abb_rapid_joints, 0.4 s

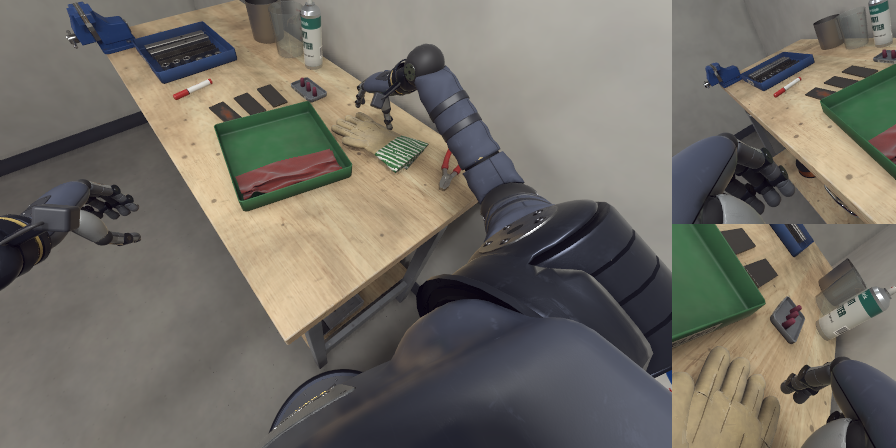R joints 20 48 7 91 43 -70 -13, 576 -528 73, 14 -21 -97, 99 8 13, 95, tips 15 -8 124, 24 102 125, 6 101 126, -10 40 66, -21 39 59. L joints 101 49 -106 127 -138 47 -90, 510 61 159, 14 -36 -92, -94 25 -24, 36, tips 15 -21 124, 21 -73 126, 4 -73 125, -13 -73 122, -28 -75 109. Torso joints 727. Camera 107 -43 527, 45 -34 -82, -61 -80 0
T_ROB_R: MoveAbsJ [19.8,48.1,7.4,90.9,42.6,-70.0,-12.7], vmax, fine, tool0;
T_ROB_R: g_MoveTo 94.9;
T_ROB_R: Set_thumb [15.2,-8.4,124.1];
T_ROB_R: Set_index [23.5,101.6,125.4];
T_ROB_R: Set_middle [6.2,101.4,125.8];
T_ROB_R: Set_ring [-9.7,39.7,65.9];
T_ROB_R: Set_little [-20.9,39.3,59.4];
T_ROB_L: MoveAbsJ [101.2,49.0,-106.5,126.5,-138.4,46.8,-90.2], vmax, fine, tool0;
T_ROB_L: g_MoveTo 36.5;
T_ROB_L: Set_thumb [15.3,-21.1,124.2];
T_ROB_L: Set_index [21.2,-72.7,125.6];
T_ROB_L: Set_middle [4.0,-72.6,125.3];
T_ROB_L: Set_ring [-13.0,-72.6,122.0];
T_ROB_L: Set_little [-27.7,-75.2,109.0];
Set_torso [726.9];

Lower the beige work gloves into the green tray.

T_ROB_R: MoveAbsJ [23.5,51.0,4.4,84.9,56.5,-70.2,-32.5], vmax, fine, tool0;
T_ROB_R: g_MoveTo 94.7;
T_ROB_R: Set_thumb [15.2,-8.6,124.5];
T_ROB_R: Set_index [23.5,101.5,125.7];
T_ROB_R: Set_middle [6.2,101.0,125.7];
T_ROB_R: Set_ring [-9.8,39.8,65.3];
T_ROB_R: Set_little [-21.5,39.3,58.8];
T_ROB_L: g_MoveTo 36.4;
T_ROB_L: Set_thumb [15.2,-21.4,124.2];
T_ROB_L: Set_index [20.7,-72.6,126.0];
T_ROB_L: Set_middle [4.1,-73.2,125.3];
T_ROB_L: Set_ring [-13.0,-72.8,122.1];
